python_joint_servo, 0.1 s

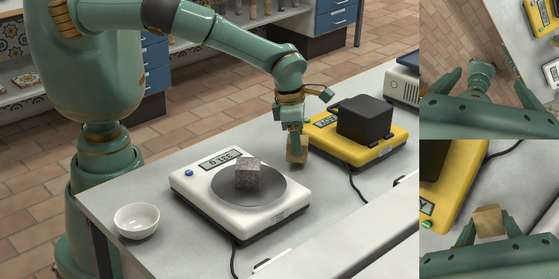R joints -65 145 37 65 138 -59 34, 618 -371 56, 18 0 -98, -6 -100 -1, 50. L joints 129 1 -95 66 163 -123 108, 475 -25 343, 0 0 -100, 0 -100 0, 110. Torso joints 331. Camera 569 -1511 745, -12 85 -51, 99 12 -3
right.servo_j([-1.132, 2.525, 0.639, 1.143, 2.408, -1.032, 0.601])
right.gripper.move(0.050)
left.servo_j([2.245, 0.025, -1.659, 1.144, 2.849, -2.149, 1.885])
left.gripper.move(0.110)
torso.move(0.331)

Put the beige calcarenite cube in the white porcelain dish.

right.servo_j([-1.117, 2.524, 0.640, 1.149, 2.413, -1.047, 0.608])
right.gripper.move(0.040)
left.servo_j([2.245, 0.025, -1.659, 1.145, 2.849, -2.149, 1.885])
